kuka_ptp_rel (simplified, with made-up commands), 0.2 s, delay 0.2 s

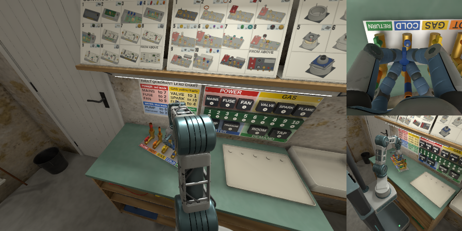R joints -57 37 16 105 0 60 -5, 500 263 129, 0 0 -100, 91 41 -1, 12, tips 0 -16 156, 16 0 157, 0 16 156, -16 0 157. Torso joints 549. Base. Camera 25 180 735, 78 15 -61, 19 -98 0

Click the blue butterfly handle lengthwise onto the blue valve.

PTP_REL {A1 -0.01, A2 -0.09, A3 0.96, A4 0.59, A5 -0.01, A6 -1.55, A7 0.11}
GRIP(0.0)
